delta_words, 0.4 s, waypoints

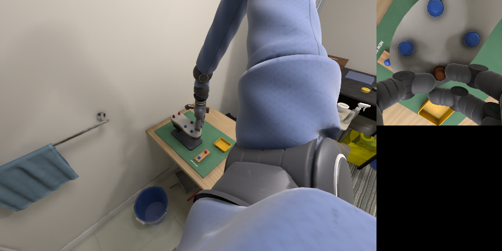R 65 683 689, 0 100 0, 22 0 98, 1, tips 0 -16 160, 15 16 161, -15 -2 156. Base. Head -50 44. Camera 848, 0 70 72, 100 0 0

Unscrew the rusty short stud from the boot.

R down 1 away 2 tipaway 0 open 17t500492499i500506500m500515502 B500500500
